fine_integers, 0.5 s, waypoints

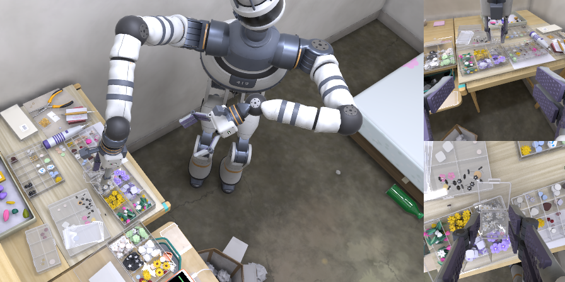R 511 -392 87, 12 -22 -97, -88 -47 0, 40. L 387 -148 170, 42 -78 -46, -88 -47 0, 110. Camera 1114 -130 1285, -55 4 -83, -12 98 13
51104,-39225,8741,25652,-15379,3319,4046,38678,-14759,17007,19785,-11852,12039,10997

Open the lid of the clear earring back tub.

51043,-47790,5765,25613,-15380,3389,3574,38704,-14768,16953,19871,-11902,11944,10998
